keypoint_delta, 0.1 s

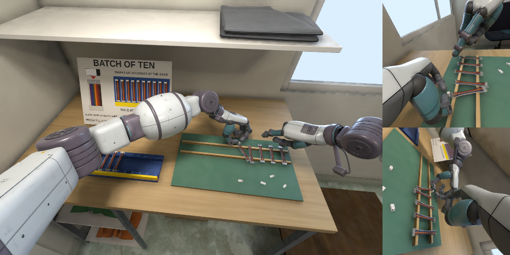R 359 541 450, 10 90 42, -80 -17 57, 0, tips 44 96 117, 40 136 150, 8 49 80. L 204 617 511, 20 93 -31, -90 5 -43, 0, tips 24 -43 132, 27 -73 134, 9 -54 89. Base. Head 0 46. Camera 631, 0 72 70, 100 0 0

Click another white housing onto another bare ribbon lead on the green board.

R500500500t500501501i500500500m500500500 L500501500488500494511499505t500511503i499494501m499500503 B500500500
